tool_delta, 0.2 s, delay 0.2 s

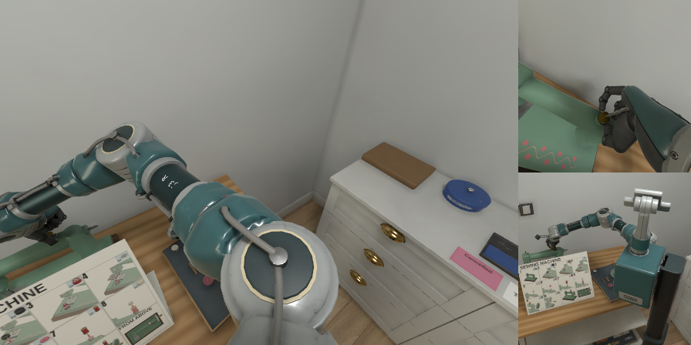R -583 553 327, 0 100 3, -53 -3 85, 7, tips 6 31 106, 30 61 108, 7 45 69, -10 42 62, -21 40 56. Base. Head -80 43. Camera 752, 0 68 73, 100 0 0

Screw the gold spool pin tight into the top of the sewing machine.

R500500500500500500493t507509498i494491497m500500500r500500500l500500500 B500500500
